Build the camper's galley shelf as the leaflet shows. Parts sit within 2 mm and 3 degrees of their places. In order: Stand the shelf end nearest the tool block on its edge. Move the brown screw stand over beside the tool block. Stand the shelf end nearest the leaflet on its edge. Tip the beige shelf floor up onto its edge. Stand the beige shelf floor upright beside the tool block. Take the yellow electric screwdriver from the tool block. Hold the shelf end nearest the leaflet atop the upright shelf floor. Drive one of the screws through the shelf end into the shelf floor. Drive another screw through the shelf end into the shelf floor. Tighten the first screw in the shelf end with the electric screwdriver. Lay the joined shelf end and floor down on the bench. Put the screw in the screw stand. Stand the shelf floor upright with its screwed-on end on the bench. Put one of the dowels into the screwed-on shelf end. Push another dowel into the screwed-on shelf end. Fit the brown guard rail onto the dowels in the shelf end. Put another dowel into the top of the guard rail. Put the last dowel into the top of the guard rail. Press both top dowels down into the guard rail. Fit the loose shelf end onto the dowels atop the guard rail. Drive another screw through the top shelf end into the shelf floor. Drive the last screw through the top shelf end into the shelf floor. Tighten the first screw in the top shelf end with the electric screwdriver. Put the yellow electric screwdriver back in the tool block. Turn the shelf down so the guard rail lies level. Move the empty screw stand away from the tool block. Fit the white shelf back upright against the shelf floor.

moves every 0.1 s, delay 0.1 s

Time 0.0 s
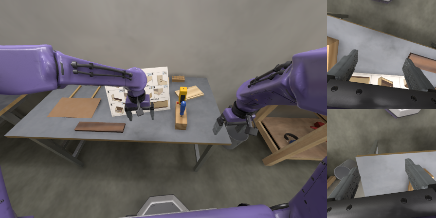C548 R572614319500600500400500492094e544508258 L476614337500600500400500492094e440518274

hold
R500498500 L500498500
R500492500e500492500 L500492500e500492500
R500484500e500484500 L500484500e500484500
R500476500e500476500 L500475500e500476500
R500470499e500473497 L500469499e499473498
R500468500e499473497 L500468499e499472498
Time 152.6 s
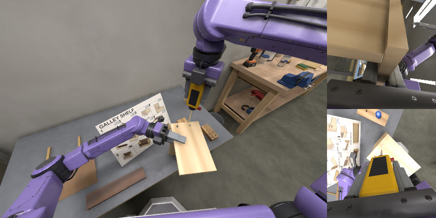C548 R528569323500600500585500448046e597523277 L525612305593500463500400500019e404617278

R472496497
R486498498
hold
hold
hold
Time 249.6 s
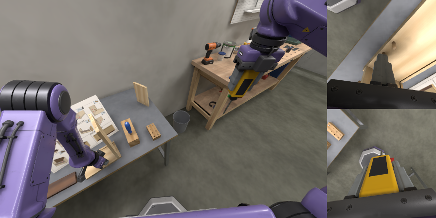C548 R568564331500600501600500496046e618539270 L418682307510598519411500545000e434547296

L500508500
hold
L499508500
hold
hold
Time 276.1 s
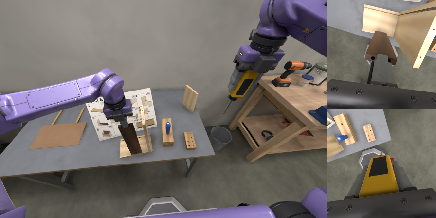C548 R568564331500600501600500496046e618539271 L460609323500600501598500522000e390556279

L493516500
L500516502
L507516503
L509516504
L504516502
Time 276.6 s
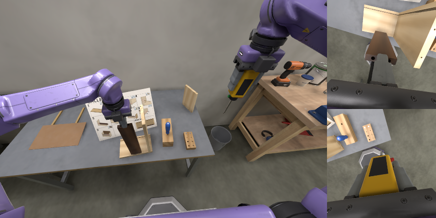C548 R568564331500600501600500496046e618539271 L460609324500600501598499522000e389556278

L497516501
L495516500
hold
hold
hold
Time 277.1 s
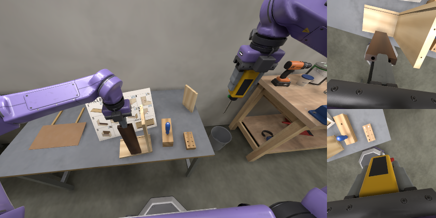C548 R568564331500600501600500496046e618539271 L459609323500600501598500522000e388556278

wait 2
L497516501
L493516500
L490516499
L494516500
L501516502
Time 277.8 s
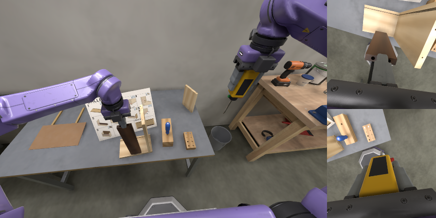C548 R568564331500600501600500496046e617539271 L458609323501600501598499521000e387557277

L507516503
L509516504
L504516502e502509506
L496516501
L490516499
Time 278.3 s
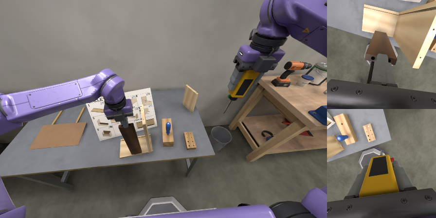C548 R568564331500600501600500496046e619539272 L461609324500600501598500522000e391556279

L487516498
L493516500
L500516502
L507516503
L510516503
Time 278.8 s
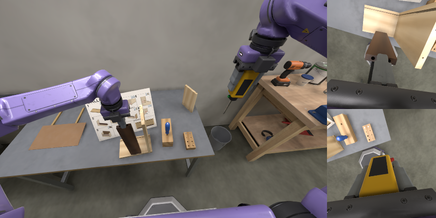C548 R568564331500600501600500496046e617539271 L458609323501600501598499521000e387558277

L504516502
L496516501
L490516499
L487516498
L493516500
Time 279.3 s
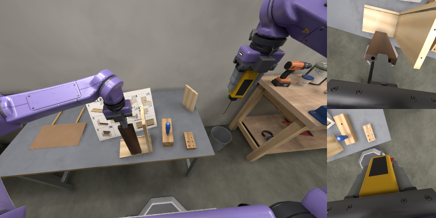C548 R568564331500600501600500496046e618539271 L459609323500600501598500521000e388557278

L500516502
L507516503
L509516503
L504516502
L497516501
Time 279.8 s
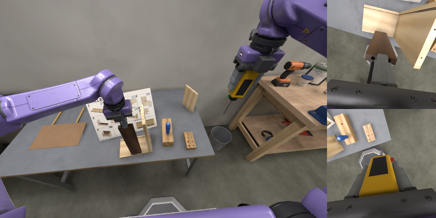C548 R568564331500600501600500496046e618539272 L461610324500600501598500522000e390557279

L490516499
L487516498
L493516500
L500516502
L507516503
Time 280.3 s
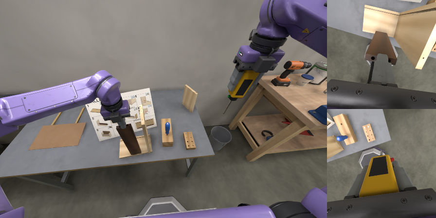C548 R568564331500600501600500496046e617539271 L458610323501600501598499521000e386558277

L509516503
L504516502
L497516501
L490516499
L487516498
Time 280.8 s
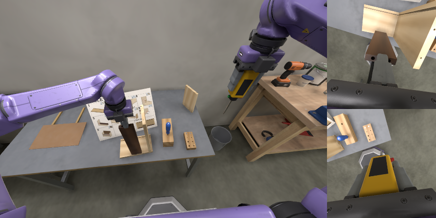C548 R568564331500600501600500496046e618539271 L461610324500600501598500522000e390557279

L492516500
L500516501
L507516503
L510516503
L504516502
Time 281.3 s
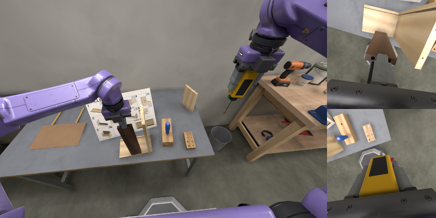C548 R568564331500600501600500496046e618539271 L460610323501600501598499522000e388557278

L497516501
L490516499
L487516499
L492516500
L500516501
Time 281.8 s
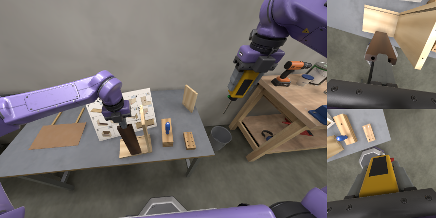C548 R568564331500600501600500496046e617539271 L458610323500600501598499521000e387557277

L507516503
L510516503
L504516502
L497516501
L490516499
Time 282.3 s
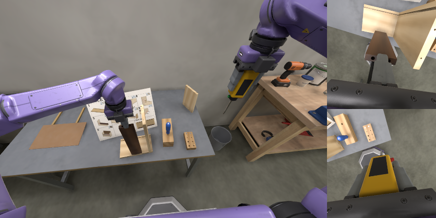C548 R568564331500600501600500496046e619539272 L461610324500600501598500522000e390557279

L487516499
L492516500
L500516501
L506516502
L508516503
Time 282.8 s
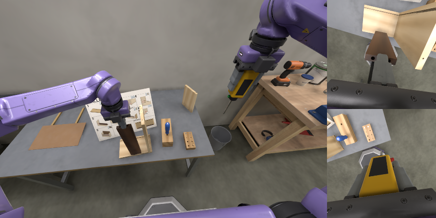C548 R568564331500600501600500496046e617539271 L458610323501600501598499521000e387557277

L503516502
L498516501
L497516500
hold
hold
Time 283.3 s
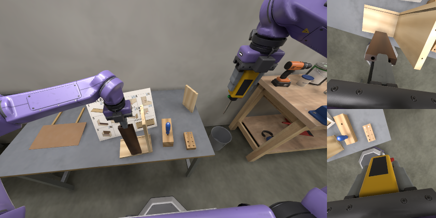C548 R568564331500600501600500496046e618539271 L460610323500600501598500522000e388557278

hold
L498511501
L499505500
L499498500
L499489499
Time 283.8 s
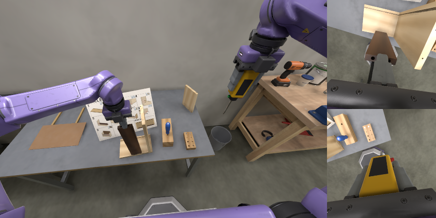C548 R568564331500600501600500496046e618539271 L459610323500600501598500522000e388557277

L499478499
L500470498
L500476498
hold
hold
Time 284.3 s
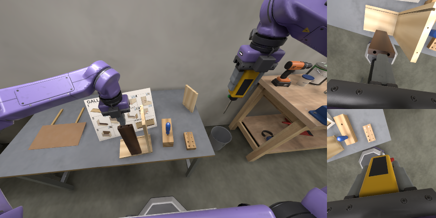C548 R568564331500600501600500496046e618539271 L460602322500600500598500521000e389553276

hold
hold
B500500499
B499500491
B496500477
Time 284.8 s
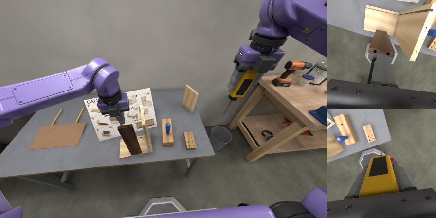C548 R568564331500600501600500496046e618539270 L459601322500600500598500521000e390552275

R501499499 L502500499 B493500459
R503499498 B490500445
L504499498 B489501435
R503499497 B488501430
B488501430
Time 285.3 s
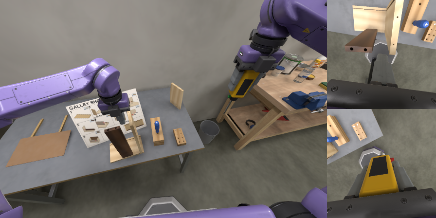C548 R568564331500600500600500495046e618539270 L460601322500600500598500521000e390552275

B489501434
B491501443
B492500456
B495500472
R497499501 L498501500 B498500487
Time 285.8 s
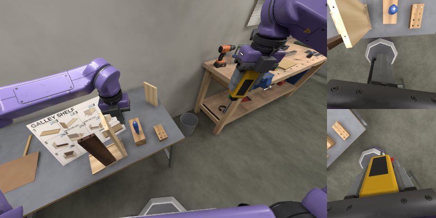C548 R568564331500600501600500496046e618539270 L460601322500600500598500521000e389552276

L497501500
hold
hold
hold
hold
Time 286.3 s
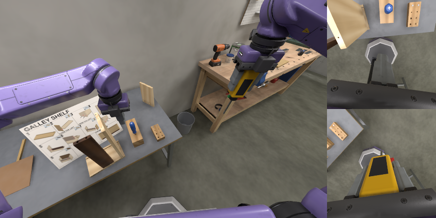C548 R568564331500600500600500496046e619539270 L460601322500600500598500521000e390552275

hold
L499500500
hold
hold
hold
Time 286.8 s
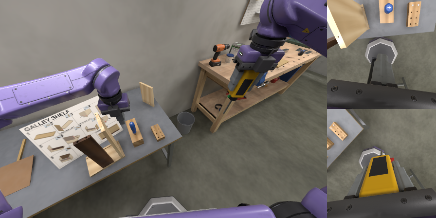C548 R568564331500600501600500496046e618539270 L460601322500600500598500521000e389553276

hold
Le501494498
Le504482494
Le507470489
Le510464486
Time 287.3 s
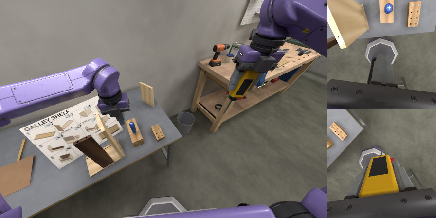C548 R568564331500600501600500496046e618539270 L460601322500600500598500521000e390550275

L500499499e512463485
Le515462485
Le518462484
Le522462483
Le524464483
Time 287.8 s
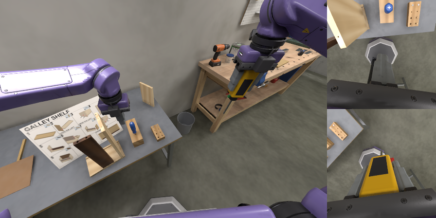C548 R568564331500600501600500496046e618539270 L460601322500600500598500521000e395535269

hold
Le510487493
hold
hold
hold
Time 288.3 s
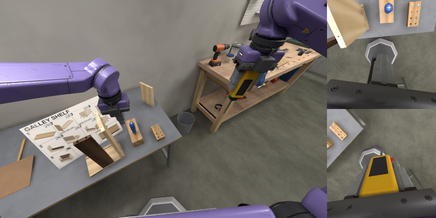C548 R568564331500600501600500496046e618539270 L459601322500600500598500522000e402525264

hold
L510517507500496500510
L520535514500493500508
L528549519500490500500
L531552521500490500510
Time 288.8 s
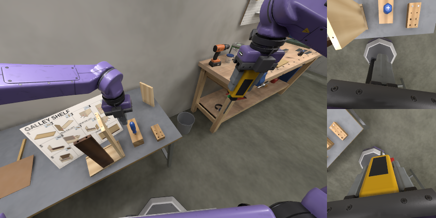C548 R568564331500600501600500496046e618539271 L462606324500600500597500525000e405526269

L531552521500489500500
L531552520500489500503
L530552520501489499500
L530552520501489499503
L530553521501489499500
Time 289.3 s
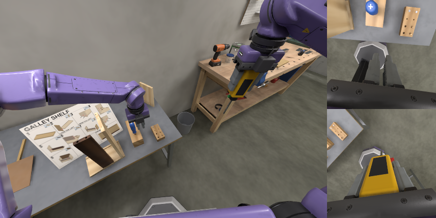C548 R568564331500600501600500496046e618539270 L475628333499600499592501540013e418535285

L531553521501489500500e538534528
L531553521501489500500e539536525
L531552521501489500500e539540522
L531552520501489499500e538543518
L530552520501489499500e538548515
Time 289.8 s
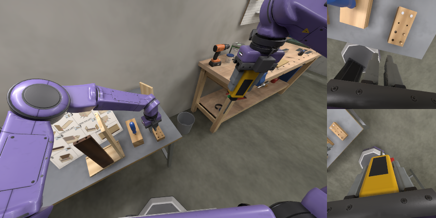C548 R568564331500600501600500496046e618539270 L488651342499600499584501554016e434550297

L530552521501489499500
L529549520501490500500
L521535514501493500500
hold
L503505502
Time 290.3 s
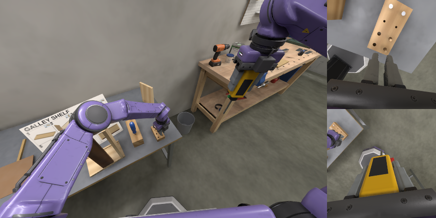C548 R568564331500600501600500496046e618539270 L500672350500600499575501566016e450571302

hold
hold
L499508501
L499516501
L500520501
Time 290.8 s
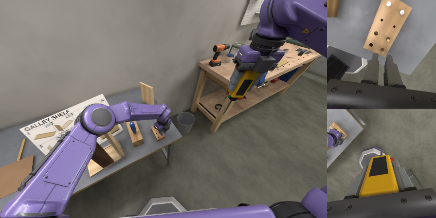C548 R568564331500600501600500496046e618539270 L501674351500600500574500567016e451573302

L500518500
L500514500
L499512500
hold
hold
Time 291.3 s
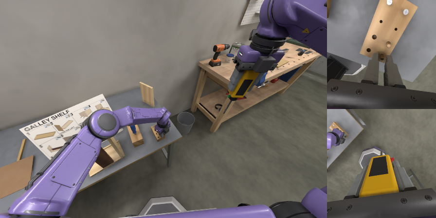C548 R568564331500600501600500496046e618539270 L501681352500600500574500567016e453579302

L500500500
L500500499500500499484
hold
hold
hold
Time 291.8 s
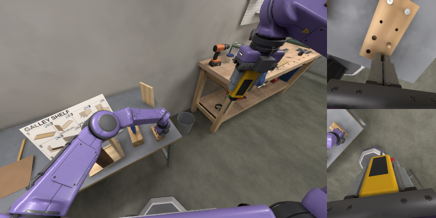C548 R568564331500600501600500496046e618539270 L501682352501600500574500567006e452580302

hold
hold
L500492500
L500484500
L500472500
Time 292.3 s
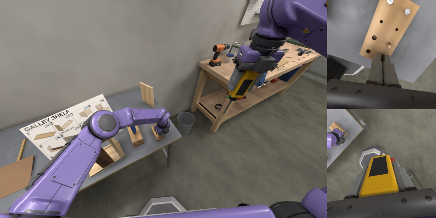C548 R568564331500600501600500496046e618539270 L501682351501600500574499567006e452580302

L498464499501500500500
L491455494503499495500
L483450488506497489500
L478445484507496484500e437444489
L477443483506495483500
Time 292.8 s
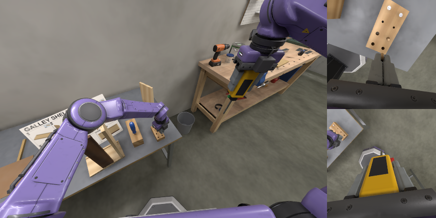C548 R568564331500600500600500496046e618539270 L498666350505600504573493568006e442565302

L479441484505495482500
L480441486504495482500
L481441489503495482500
L480440490501494481500
L477441489500494481500
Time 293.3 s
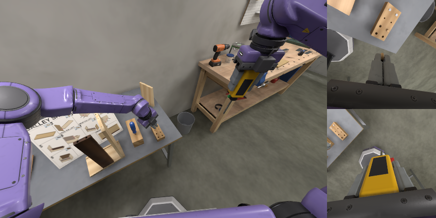C548 R568564331500600501600500496046e618539270 L490641344530594514563469571006e415548292

L473443487499493481500
L467448483497493484500
L464452480495493488500
L464453476491495495500
L465453475488496501500
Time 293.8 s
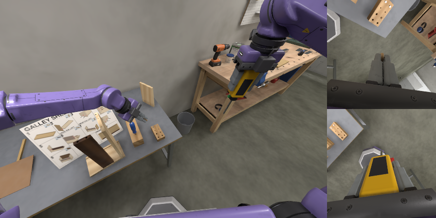C548 R568564331500600501600500496046e618539270 L478617338551584517546457578006e391547274

L465452475486497506500
L463453475485497510500
L458458474485497513500
L452465472486497515500e500479475
L446477471489497518500
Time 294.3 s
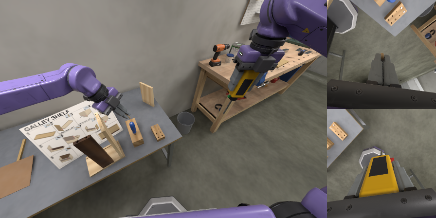C548 R568564331500600501600500496046e618539270 L462597327544590504544475587006e384542260

L442490470493497520500
L440504470497497521500e486504470
L440516470500497521500e479520471
L441524472502497521500e474536474
L445527475503497519500e474544476
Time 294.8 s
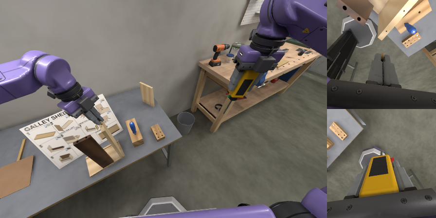C548 R568564331500600501600500496046e618539270 L438594315518598497543494590006e380541247

L462520483502498514500e482534484
L480511491
hold
hold
hold
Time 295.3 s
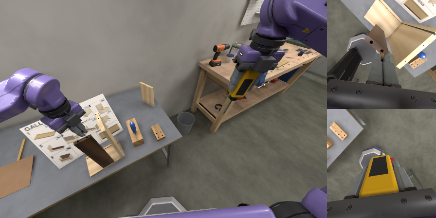C548 R568564331500600501600500496046e619539270 L424601308500600500541499591006e373553241

L500506500
L499512500
L499514500e497509502
L500511500e497510502
L501508500
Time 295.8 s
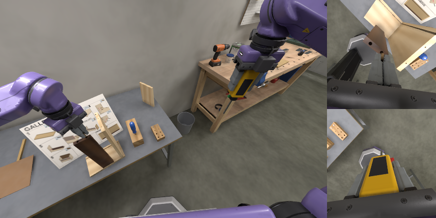C548 R568564331500600501600500496046e618539270 L424604308500600500541500591006e373554241

L500506499
L500504499
hold
hold
hold
L500505500
